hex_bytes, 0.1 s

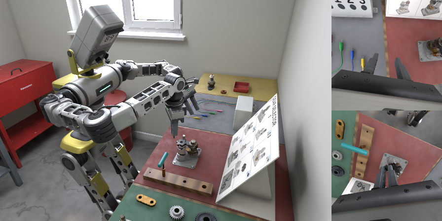R 17 515 731, -1 100 0, -21 -1 98, 9. L 128 575 1001, 44 84 -32, -59 0 -81, 46. Camera 680, -2 50 87, 100 3 0

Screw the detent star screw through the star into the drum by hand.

79D8268627FE7F879FFFF800800800800800800944
